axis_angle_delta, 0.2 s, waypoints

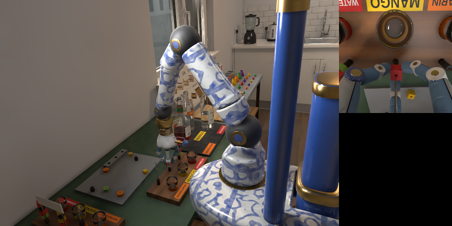R 402 -79 71, 0 0 -100, 50 87 0, 20, tips 0 -17 146, 17 10 146, -15 8 146. Base. Camera -103 709 707, 48 -79 -39, -87 -48 -9

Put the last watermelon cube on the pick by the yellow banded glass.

position: 0.0 0.0 0.0; gripper: 1.8; index: 0.0 0.0 0.0; middle: 0.0 0.0 0.0
base: 0.0 0.0 0.0
